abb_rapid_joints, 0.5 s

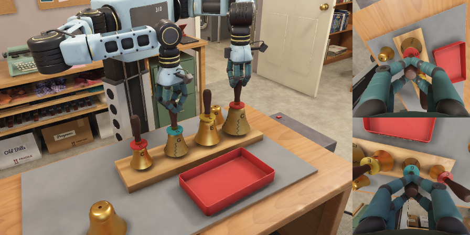R joints 85 60 -83 118 -91 94 -24, 421 -222 218, 0 -1 -100, -14 -99 1, 0, tips 19 -4 130, 19 7 131, -19 5 130, -19 -5 131. L joints 91 14 -86 77 -90 94 24, 507 12 235, 0 0 -100, 77 -63 0, 0, tips 19 5 130, 19 -6 130, -19 -7 130, -19 4 130. Torso joints 702. Base. Camera 946 -747 599, -61 62 -49, 74 67 -6
T_ROB_R: MoveAbsJ [85.3,60.3,-83.0,118.0,-91.0,93.9,-24.2], vmax, fine, tool0;
T_ROB_R: g_MoveTo 0.0;
T_ROB_R: Set_thumb [19.3,-3.8,129.8];
T_ROB_R: Set_index [18.6,6.7,130.8];
T_ROB_R: Set_middle [-18.6,5.5,129.9];
T_ROB_R: Set_ring [-18.6,-5.1,130.6];
T_ROB_L: MoveAbsJ [90.7,13.6,-86.2,77.1,-90.2,93.8,24.2], vmax, fine, tool0;
T_ROB_L: g_MoveTo 0.0;
T_ROB_L: Set_thumb [19.3,4.8,129.5];
T_ROB_L: Set_index [18.6,-5.9,129.9];
T_ROB_L: Set_middle [-18.6,-6.6,129.9];
T_ROB_L: Set_ring [-18.6,4.3,130.0];
Set_torso [702.3];
Set_base [0.0,0.0,0.0];

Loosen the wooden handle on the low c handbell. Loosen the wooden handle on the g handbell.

T_ROB_R: MoveAbsJ [84.8,60.6,-82.3,118.1,-90.9,93.9,-95.8], vmax, fine, tool0;
T_ROB_R: g_MoveTo 0.5;
T_ROB_R: Set_thumb [18.7,9.5,122.4];
T_ROB_R: Set_index [18.6,-16.9,116.6];
T_ROB_R: Set_middle [-18.6,-15.8,117.6];
T_ROB_R: Set_ring [-18.6,18.3,116.6];
T_ROB_L: MoveAbsJ [92.8,13.6,-88.9,77.1,-87.9,92.0,95.8], vmax, fine, tool0;
T_ROB_L: Set_thumb [18.1,-7.9,122.0];
T_ROB_L: Set_index [18.6,15.0,117.9];
T_ROB_L: Set_middle [-18.6,14.6,118.1];
T_ROB_L: Set_ring [-18.6,-17.3,117.0];
Set_base [-0.1,0.0,0.0];
